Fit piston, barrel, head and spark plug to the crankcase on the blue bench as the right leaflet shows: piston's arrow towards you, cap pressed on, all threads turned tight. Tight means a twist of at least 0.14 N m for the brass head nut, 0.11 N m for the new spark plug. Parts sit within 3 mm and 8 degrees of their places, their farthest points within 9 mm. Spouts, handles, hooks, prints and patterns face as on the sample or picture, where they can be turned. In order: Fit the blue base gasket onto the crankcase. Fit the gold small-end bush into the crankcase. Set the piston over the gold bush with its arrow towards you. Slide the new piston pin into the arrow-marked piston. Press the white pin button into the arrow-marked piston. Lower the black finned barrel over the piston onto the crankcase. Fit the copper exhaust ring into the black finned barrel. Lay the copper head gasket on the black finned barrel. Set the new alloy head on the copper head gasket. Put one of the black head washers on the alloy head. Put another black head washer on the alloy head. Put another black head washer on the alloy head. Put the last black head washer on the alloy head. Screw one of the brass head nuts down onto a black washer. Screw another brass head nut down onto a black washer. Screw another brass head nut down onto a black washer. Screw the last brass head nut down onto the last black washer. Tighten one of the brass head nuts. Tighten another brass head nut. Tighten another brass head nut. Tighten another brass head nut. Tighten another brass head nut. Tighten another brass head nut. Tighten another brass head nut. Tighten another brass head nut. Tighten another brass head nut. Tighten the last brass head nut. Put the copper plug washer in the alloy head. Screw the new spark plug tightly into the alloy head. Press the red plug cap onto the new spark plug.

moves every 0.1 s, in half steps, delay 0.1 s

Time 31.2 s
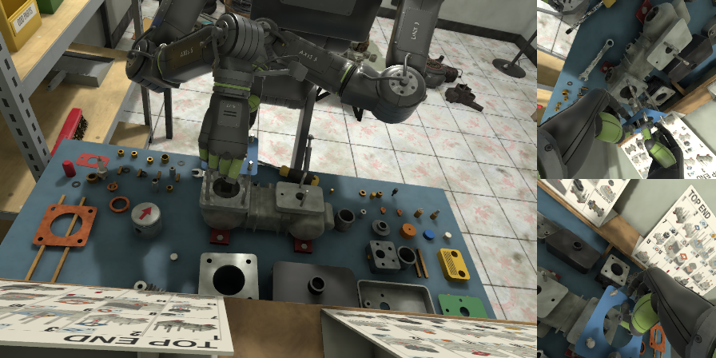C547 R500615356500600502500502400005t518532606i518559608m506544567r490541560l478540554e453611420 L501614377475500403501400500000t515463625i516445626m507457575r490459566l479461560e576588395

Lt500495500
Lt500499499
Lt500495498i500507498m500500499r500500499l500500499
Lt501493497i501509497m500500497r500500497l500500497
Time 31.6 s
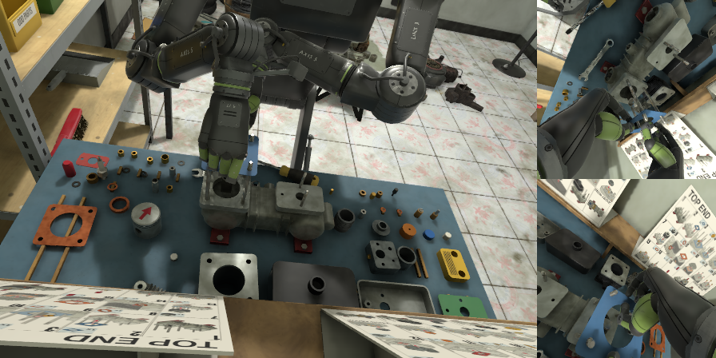C547 R500615356500600502500502400005t518532606i518559608m506544567r490541560l478540554e453611420 L501614377475500403501400500000t515461624i517448626m507457574r490459566l479461559e576588395

Ll501500497
Lt501492498m500500497r500500497
Rt501500500i500498499 Lm500500497r500500497l501499498
Rt500500501i500499500 Lm500500497l500500498
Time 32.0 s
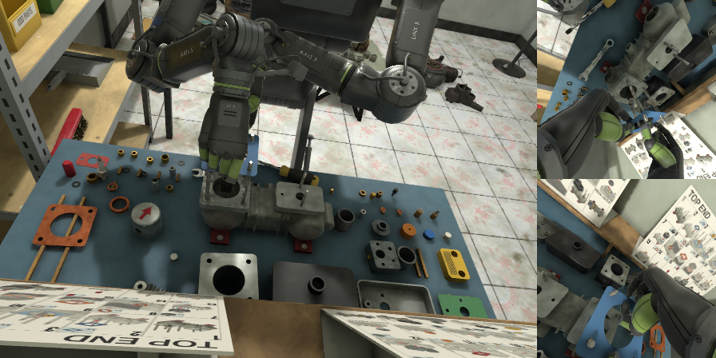C547 R500615356500600502500502400005t518532606i518559608m506544567r490541560l478540554e453611420 L501614377475500403501400500000t515461624i517449626m507457571r490460563l479461556e576588395

Rt500498500i500502500 Lm500500497r500500497l500500498
Rt500495500i500505500
Rt499492500i499509500m500500502r500500501l500500501 Lm500500497r499499498l500499498
Rt499496500i499507500m500500504r500500502l501499503
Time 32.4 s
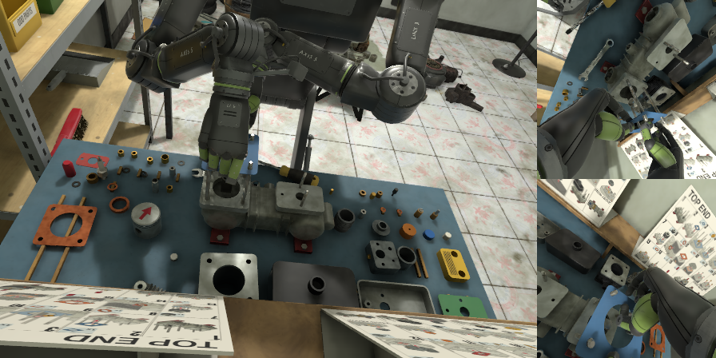C547 R500615356500600502500502400013t518526606i518565608m506544568r490541560l478540555e453611420 L501614377475500403501400500000t515460624i517449626m507457567r490459559l479460554e576588395

Rm500500505r500500503l501499504
Rm500500504l501499503 Lm500499499r500499499l500499499
R502490502m500500503r500500502l500500502
R502476502r500500502
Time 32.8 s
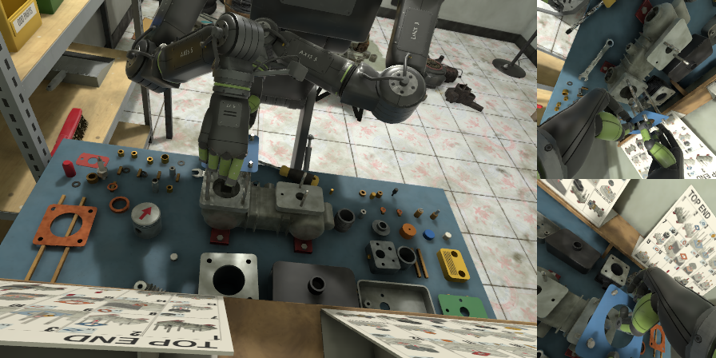C547 R500615356500600502500502400016t517525606i517569608m506543573r490541564l479539558e453611420 L501614377475500403501400500000t515460624i517449626m507456565r490458558l478459552e576588395

R502464502l500500501
R502462502r500499501
R502472502r500499501
hold
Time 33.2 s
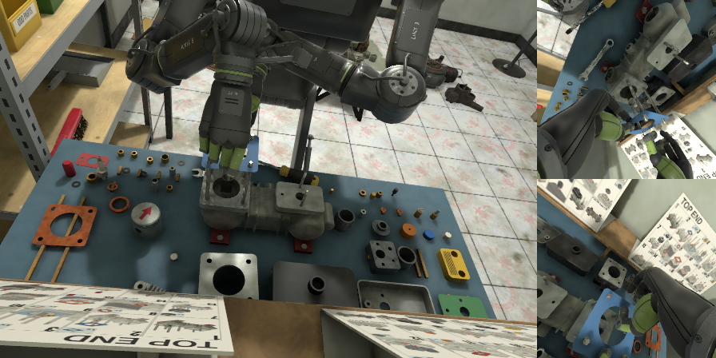C547 R500608356500600502500502400016t517525606i517569608m506543574r490540566l479539559e454608416 L501614377475500403501400500000t515460624i517449626m507456565r490458558l478459552e576588395

hold
hold
L500514502e504520509
L500532502e510540520
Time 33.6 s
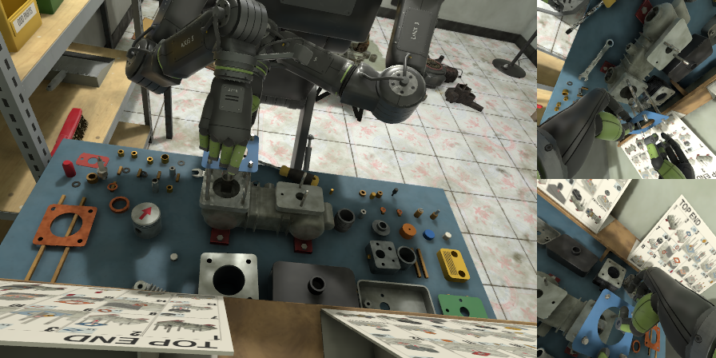C547 R500608356500600502500502400016t517525606i517569608m506543574r490540566l479539559e454608416 L501616377475500403501400500000t515460624i517449626m507456565r490458558l478459552e576590395

R502496502 L503538504e513546526
L502536502e514544528
L502538502e514544528
L502538502e512542530
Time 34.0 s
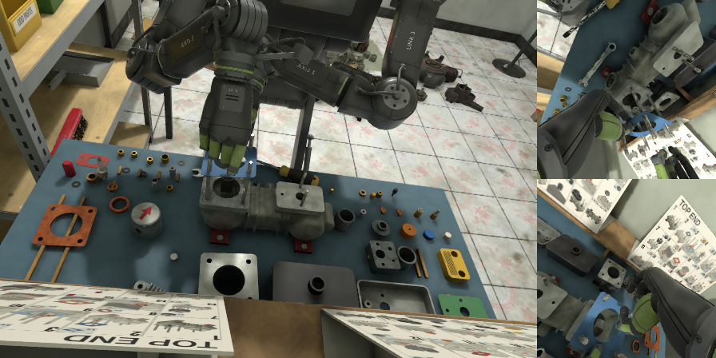C547 R500608356500600502500502400016t517525606i517569608m506543574r490540566l479539559e455608416 L501623377475500403501400500000t515460624i517449626m507456565r490458558l478459552e578597400

L502536502e512540532
L500536502e510536533
L500538502e510536533
L502534502e510532531
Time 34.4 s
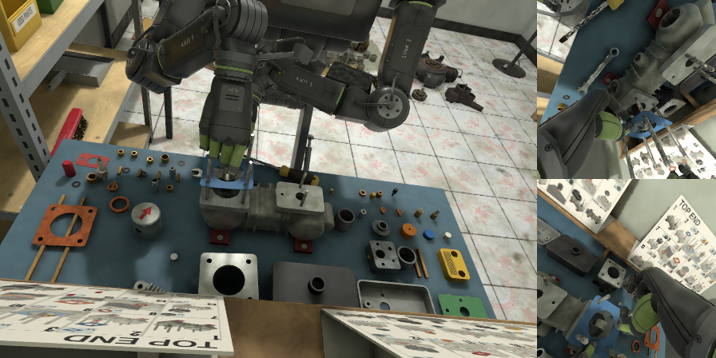C547 R501608356500600502500502400016t517525606i517569608m506543574r490540566l479539559e455608416 L501633377475500403501400500000t515460624i517449626m507456565r490458558l478459552e581608409

L502520502e506518519
Le501506506
hold
hold
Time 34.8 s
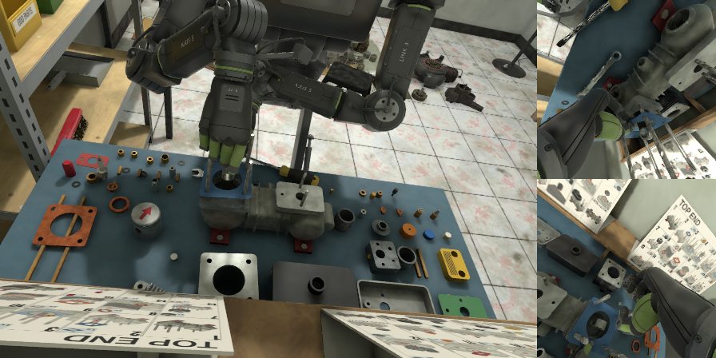C547 R500608356500600502500502400016t517525606i517569608m506543574r490540566l479539559e455608416 L501636377475500403501400500000t515460624i517449626m507456565r490458558l478459552e582611411

hold
hold
Lt500496499i500504499
Lt501500500i500501500
Lt500502500i500498500
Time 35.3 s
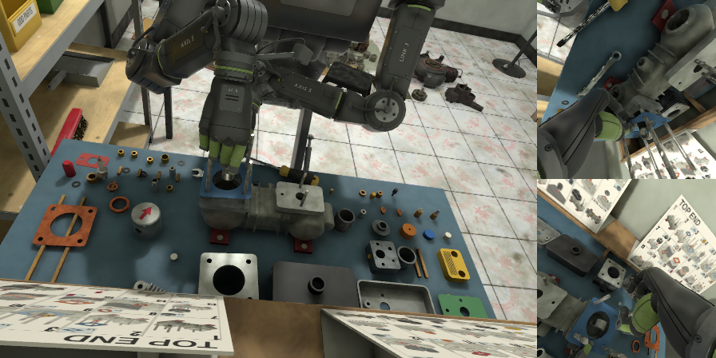C547 R500608356500600502500502400016t517525606i517569608m506543574r490540566l479539559e455608415 L501636377475500403501400500000t515460625i516448626m507456565r490458558l478459552e582611411

Lt500504500i500496500
Lt500505500i499492500m500500502r500500502l500500502
Li499490499m500501505r500501505l500500503
Lt500501500i499495499m500501507l501502505
